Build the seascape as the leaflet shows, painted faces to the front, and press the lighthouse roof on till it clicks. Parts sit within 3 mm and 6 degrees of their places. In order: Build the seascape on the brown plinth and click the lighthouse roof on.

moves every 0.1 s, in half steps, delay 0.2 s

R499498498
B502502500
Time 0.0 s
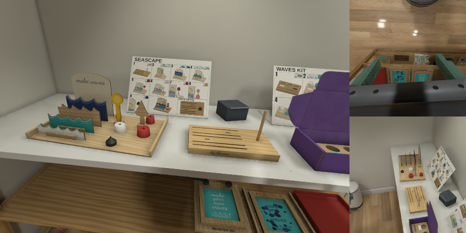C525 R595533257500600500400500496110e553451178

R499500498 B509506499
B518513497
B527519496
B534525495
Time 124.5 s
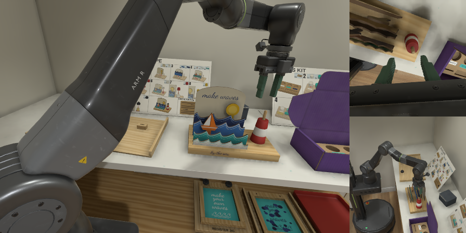C525 R577544395500600500595500532050e501476345

R375498504500496500500
R372514506500494500500
R372522510499494503500
R371522516499494503500
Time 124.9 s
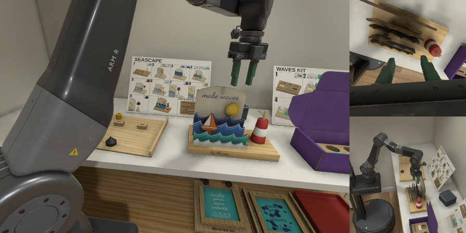C525 R549539397501600500593499536050e480462336

R373522522500494500500
R373522526500494500500
R375522528501494502500
R377522531501494502500
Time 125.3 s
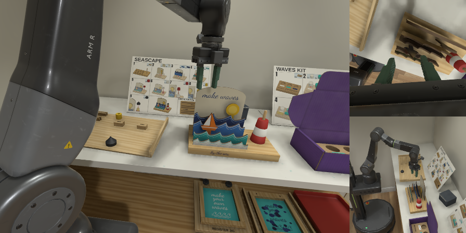C525 R525544401501600500592499539050e470458333

R377522536500494500500
R378522540500494500500
R379522542501494502500
R381522545501494502500
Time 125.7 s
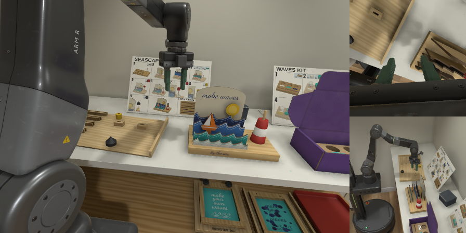C525 R498549409501600500590499544050e460456332

R382522550501494502500
R384522553501494502500
R387522558501494502500
R389524561501494502500
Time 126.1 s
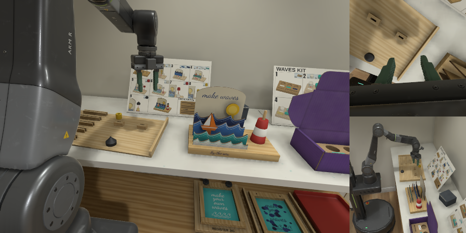C525 R472554420501600500588499548050e452457337

R395536562
R402550558500496500500
R419572549
R441588537501498502500
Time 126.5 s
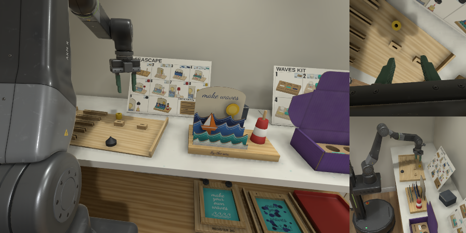C525 R448561434501600500586500551050e443463348

R467580519
R488560508
R500532500
R502510499
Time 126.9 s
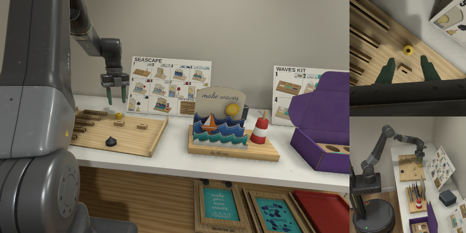C525 R437579441501600499585500552050e436472361

hold
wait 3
R504500499
hold
hold
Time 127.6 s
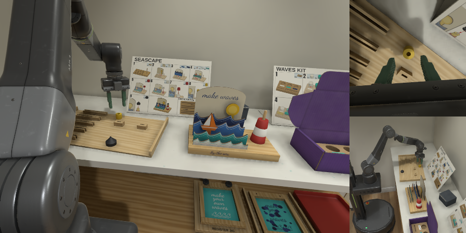C525 R437581441500600500585500552050e435473362

R501498497
hold
R501502497
R501524497
R501548497
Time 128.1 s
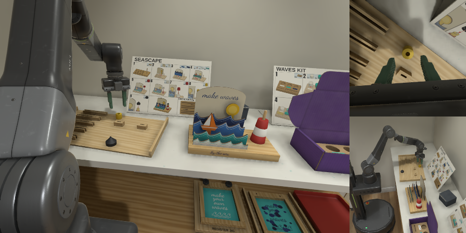C525 R437582441500600500585500552050e436473363

R502556499
R502548499
R501528497
hold
